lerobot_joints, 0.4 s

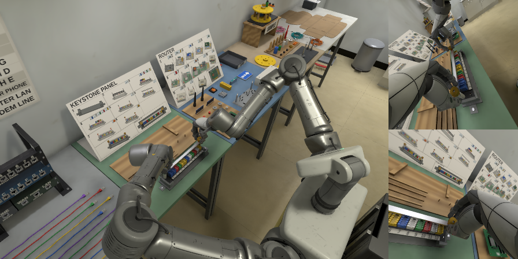R joints 115 57 -112 129 64 -70 119, 609 -129 91, 1 0 -100, 96 -29 0, 16, tips 16 34 134, 25 64 134, 8 68 135, -11 47 60. L joints 111 62 -105 111 127 -35 -24, 608 106 90, 0 0 -100, -24 97 0, 28, tips 15 -28 134, 26 -73 136, 7 -73 136, -11 -44 71. Torso joints 585. Base. Camera 122 562 995, 43 -57 -71, -77 -64 5
{"right_j1.pos": 115.2, "right_j2.pos": 56.9, "right_j3.pos": -112.2, "right_j4.pos": 129.2, "right_j5.pos": 64.2, "right_j6.pos": -69.6, "right_j7.pos": 119.0, "right_grip.pos": 16, "right_thumb_x.pos": 15.8, "right_thumb_y.pos": 33.7, "right_thumb_z.pos": 134.0, "right_index_x.pos": 25.3, "right_index_y.pos": 64.5, "right_index_z.pos": 134.3, "right_middle_x.pos": 7.6, "right_middle_y.pos": 68.2, "right_middle_z.pos": 135.3, "right_ring_x.pos": -10.9, "right_ring_y.pos": 47.1, "right_ring_z.pos": 60.0, "left_j1.pos": 110.6, "left_j2.pos": 62.4, "left_j3.pos": -104.8, "left_j4.pos": 111.2, "left_j5.pos": 126.6, "left_j6.pos": -34.5, "left_j7.pos": -24.4, "left_grip.pos": 27, "left_thumb_x.pos": 14.9, "left_thumb_y.pos": -28.5, "left_thumb_z.pos": 134.4, "left_index_x.pos": 25.6, "left_index_y.pos": -73.5, "left_index_z.pos": 135.8, "left_middle_x.pos": 7.0, "left_middle_y.pos": -72.8, "left_middle_z.pos": 135.6, "left_ring_x.pos": -10.7, "left_ring_y.pos": -43.6, "left_ring_z.pos": 71.4, "t1.pos": 585.3, "forward.pos": 0.0, "left.pos": 0.0, "turn_left.pos": 0.0}

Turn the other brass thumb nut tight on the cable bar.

{"right_j1.pos": 115.3, "right_j2.pos": 57.0, "right_j3.pos": -112.3, "right_j4.pos": 129.1, "right_j5.pos": 64.4, "right_j6.pos": -69.6, "right_j7.pos": 118.7, "right_grip.pos": 1, "right_thumb_x.pos": 13.8, "right_thumb_y.pos": 51.0, "right_thumb_z.pos": 128.5, "right_index_x.pos": 24.2, "right_index_y.pos": 60.6, "right_index_z.pos": 132.7, "right_middle_x.pos": 6.9, "right_middle_y.pos": 57.4, "right_middle_z.pos": 130.5, "right_ring_x.pos": -10.9, "right_ring_y.pos": 47.1, "right_ring_z.pos": 60.0, "left_j1.pos": 110.1, "left_j2.pos": 62.3, "left_j3.pos": -104.0, "left_j4.pos": 110.7, "left_j5.pos": 127.0, "left_j6.pos": -35.2, "left_j7.pos": -25.5, "left_grip.pos": 16, "left_thumb_x.pos": 15.9, "left_thumb_y.pos": -34.5, "left_thumb_z.pos": 134.4, "left_index_x.pos": 25.6, "left_index_y.pos": -67.1, "left_index_z.pos": 135.8, "left_middle_x.pos": 7.0, "left_middle_y.pos": -66.4, "left_middle_z.pos": 135.6, "left_ring_x.pos": -10.7, "left_ring_y.pos": -43.6, "left_ring_z.pos": 71.6, "t1.pos": 585.4, "forward.pos": 0.1, "left.pos": 0.0, "turn_left.pos": 0.0}
